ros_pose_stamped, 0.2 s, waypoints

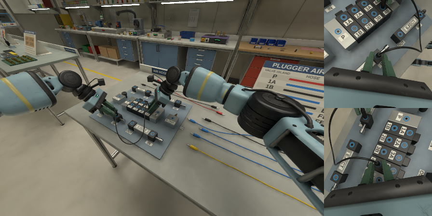R 633 51 62, -5 58 -82, 100 7 -1, 23. L 608 231 62, 4 -58 -81, -100 -6 0, 23. Base. Head -1 41. Camera 213 -1 428, 76 -1 -65, -1 -100 0
right_pose: {position: {x: 0.6330, y: 0.0510, z: 0.0625}, orientation: {x: -0.652, y: -0.695, z: -0.204, w: 0.224}}
right_gripper: {position: 0.0228}
left_pose: {position: {x: 0.6077, y: 0.2314, z: 0.0623}, orientation: {x: 0.693, y: -0.653, z: 0.224, w: 0.210}}
left_gripper: {position: 0.0228}
base: {forward: 0.0000, left: 0.0000, turn_left: 0.000}
head: {pan: -0.014, tilt: 0.711}

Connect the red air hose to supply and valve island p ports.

right_pose: {position: {x: 0.6330, y: 0.0509, z: 0.0595}, orientation: {x: -0.652, y: -0.694, z: -0.205, w: 0.225}}
left_pose: {position: {x: 0.6078, y: 0.2313, z: 0.0601}, orientation: {x: 0.693, y: -0.653, z: 0.225, w: 0.209}}
base: {forward: -0.0001, left: 0.0000, turn_left: 0.000}
